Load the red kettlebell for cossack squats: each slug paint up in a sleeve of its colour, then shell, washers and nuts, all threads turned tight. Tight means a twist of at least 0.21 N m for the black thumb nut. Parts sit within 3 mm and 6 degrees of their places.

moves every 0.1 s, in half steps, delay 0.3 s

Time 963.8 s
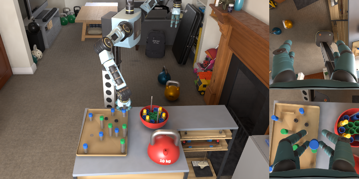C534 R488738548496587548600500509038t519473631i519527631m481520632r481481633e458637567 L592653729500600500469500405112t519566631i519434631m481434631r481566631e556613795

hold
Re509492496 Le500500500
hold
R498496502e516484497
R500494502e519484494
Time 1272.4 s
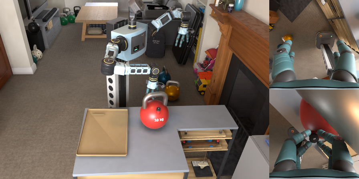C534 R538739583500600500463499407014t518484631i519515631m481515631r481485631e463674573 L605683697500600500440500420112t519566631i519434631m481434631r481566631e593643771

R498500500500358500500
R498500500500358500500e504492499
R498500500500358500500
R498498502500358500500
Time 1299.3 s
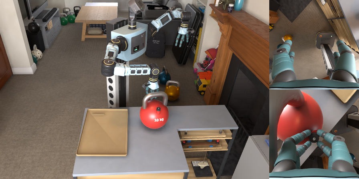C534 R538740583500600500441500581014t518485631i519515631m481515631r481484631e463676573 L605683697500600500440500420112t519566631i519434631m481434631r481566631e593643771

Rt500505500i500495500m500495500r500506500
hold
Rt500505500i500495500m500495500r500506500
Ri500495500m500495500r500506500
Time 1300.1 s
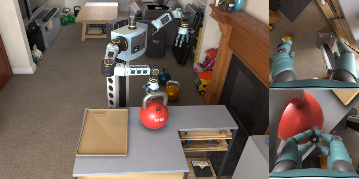C534 R538740583500600500439500579004t518489631i519510631m481510631r481491632e463676573 L605683697500600500440500420112t519566631i519434631m481434631r481566631e593643771

Rt500521489i500473482m500474483r500528481
Rt500518490i500473482m500473482r500529480
R498498502500506500500t500517490i500470479m500471480r500531478
R498498502500530500500t500518489i500467476m500469477r500534474e504494499
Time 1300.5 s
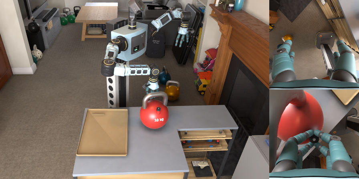C534 R538740583500600500439500579000t519494629i519506630m481505630r481494631e463676573 L605683697500600500440500420112t519566631i519434631m481434631r481566631e593643771

R498498500500556500500t500519488i500466474m500468475r500535472
R500498500500578498500r500536472
R500496500500590500500
R498496500500594500500t499515491i500470478m500473480r500531476
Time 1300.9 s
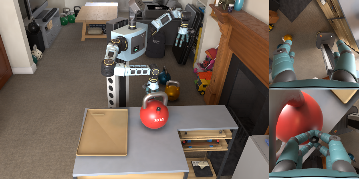C534 R538740583500600500446500584000t519498627i519505630m481503629r481495631e463676573 L605683697500600500440500420112t519566631i519434631m481434631r481566631e593643771

R500496500500594500500t499518489i500468475m500468476r500533473
R500498498500594500500i500467474
R500500498500590500500
R498500498500566500500
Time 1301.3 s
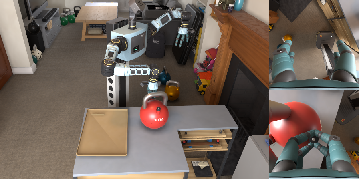C534 R538740584500600500497500600000t520498627i519505630m481504629r481496630e463676573 L605683698500600500440500420112t519566631i519434631m481434631r481566631e593643771

R498500498500538500500
Rm500469476
Rt499517490
hold
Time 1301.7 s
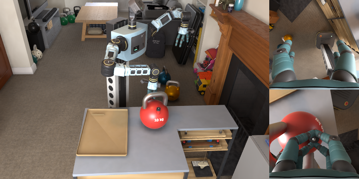C534 R538740583500600500536500593000t520498627i519505630m481503629r481497630e463676573 L605683697500600500440500420112t519566631i519434631m481434631r481566631e593643771

hold
R498498502500530500500
R498498502498560500500i500465472e504496499
R498500502498584498500
R498500502498588498500
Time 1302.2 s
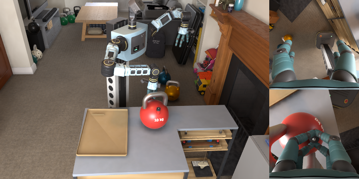C534 R538740583500600500538500593000t520498627i519506631m481503629r481498630e463677573 L605683697500600500440500420112t519566631i519434631m481434631r481566631e593643771

R498500498500566500500m500467475
hold
Rm500466474
R494500499500506500500
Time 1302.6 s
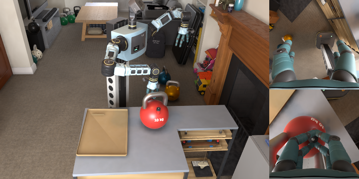C534 R539740584500600499568500573000t519498627i519506631m481505629r481497630e463676573 L606683698500600500440500420112t519566631i519434631m481434631r481566631e593643772

R494500499
hold
hold
R494498499t499513492i500467475m500468477r500529477
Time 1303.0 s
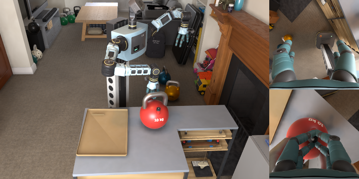C534 R539740583500600500579500562000t520499626i519506631m481506630r481497630e463676573 L606683698500600500440500420112t519566631i519434631m481434631r481566631e593643772

R494496499500498500500t499503499i500482488m500482490r500515490
R494496499500484500500t499490504i500501497m500501499r500495499
R494496499500466500500t499486505i500510500m500508501r500488501
R493496497500434500500t499487504r500488501
R491498498500404500500t499487504i500510502m500506501r500487503
R491500494500384500500t499486504i500504501r500487503
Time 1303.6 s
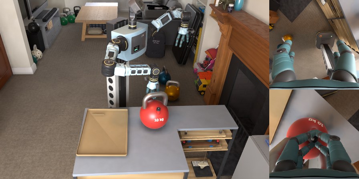C534 R539740584500600500578500563000t520498627i519505630m481507630r481496630e463676573 L606683697500600500440500420112t519566631i519434631m481434631r481566631e593643772

R493502493500374500500t498486504r500488503e502494500
R497502496500370500500t499496501r500494501e506490499
R500498502500370500500t500502500r500501500
R501498504498372500500t501504499r500504499
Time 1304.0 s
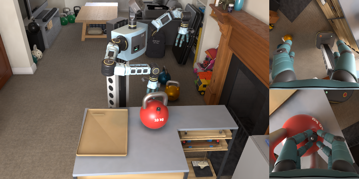C534 R538739584500600500544500590013t519486631i519515631m481514631r481486631e463676573 L605683698500600500440500420112t519566631i519434631m481434631r481566631e593643772

R498498502500378500500
R498502500500412500500t500502499
R498504500500450500500
R498504500r500501500
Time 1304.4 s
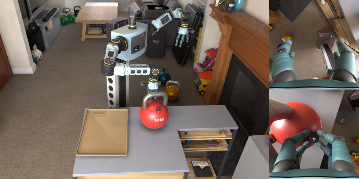C534 R538739583500600500466500594016t519483632i519516631m481515631r481483631e463675573 L605683697500600500440500420112t519566631i519434631m481434631r481566631e593643771

hold
hold
hold
Rt500505500i500495500m500495500r500505500
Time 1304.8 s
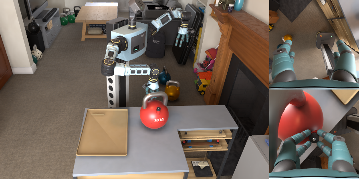C534 R538740583500600500440500580014t518485631i519516631m481515631r481484631e463675573 L605683697500600500440500420112t519566631i519434631m481434631r481566631e593643771

hold
Ri500495500m500495500r500505500
Rt500505500i500495500m500494500r500505500
Rt501500500i500495500m500494500r500505500
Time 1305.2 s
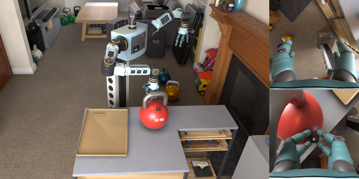C534 R538740583500600500439500579010t518487631i519514631m481513631r481487631e463675573 L605683697500600500440500420112t519566631i519434631m481434631r481566631e593643771

Rt500499500i500495500m500494500r500505500
Rt500502499i500498499m500497499r500501499
Rt500512495i500484492m500484491r500515492
R498500500t500522489i500471481m500472481r500528481
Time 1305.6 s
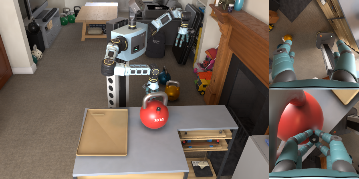C534 R538740583500600500439500580003t519490631i519509632m481508632r481492631e463675573 L605683697500600500440500420112t519566631i519434631m481434631r481566631e593643771

Rt500525484i500464472m500465472r500536473
Rt499521486
Rt499520487i500465473
R498498500500504500500m500468474
R498498500500528500500t500517490
